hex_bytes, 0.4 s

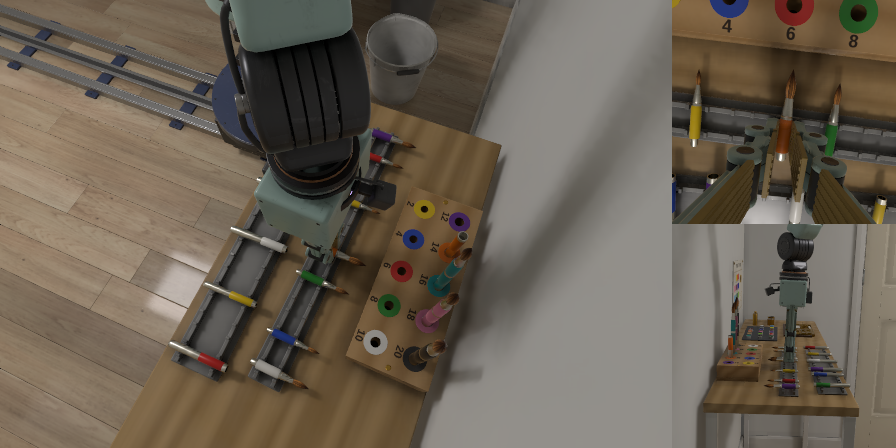R -21 581 214, 1 100 -1, -41 0 -91, 12. Camera 1427, -1 92 39, 100 1 0

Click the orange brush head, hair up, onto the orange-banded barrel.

7E578B678806A6C804FFF
